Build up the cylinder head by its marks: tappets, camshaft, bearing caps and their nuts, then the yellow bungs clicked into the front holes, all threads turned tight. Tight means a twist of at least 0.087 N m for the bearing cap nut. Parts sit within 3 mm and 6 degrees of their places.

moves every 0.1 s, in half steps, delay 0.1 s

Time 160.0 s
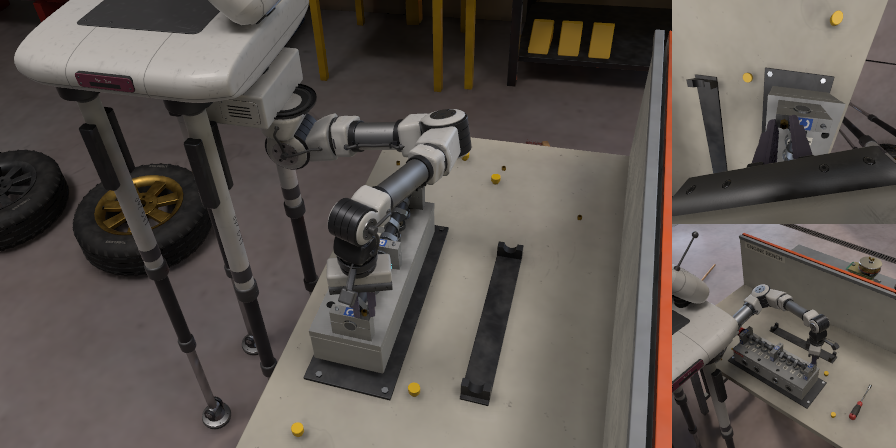C543 R484750455500600500400500501017e532708530

R500498500500392500500
R502500499500390500500
R500500500500390500500
R500500500500392500500
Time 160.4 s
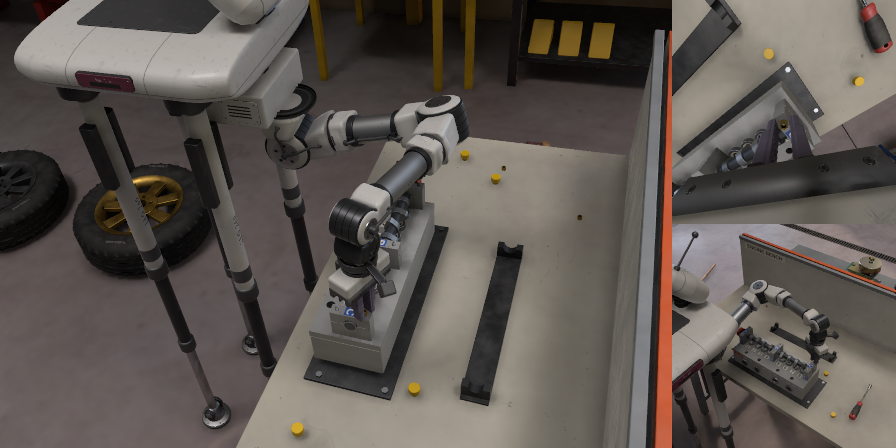C543 R484750455500600500438500422017e531702532

R500498500500392500500
R500500500499390498500e497488502
R500500500499390498500
R500500500500392500500e500502500
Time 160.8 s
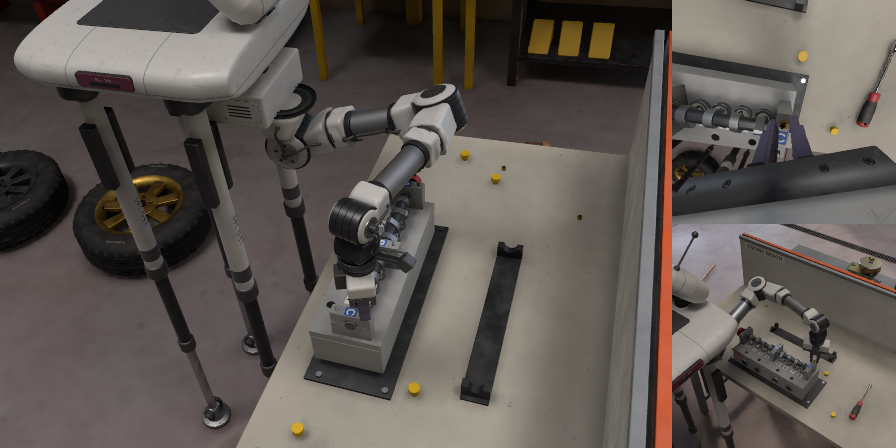C543 R484750455500600500513500401017e530696534

R500498500500392500500e502508499
R500500500500392500500e500502500
R500500500500392500500e502504499
R500500500500390500500
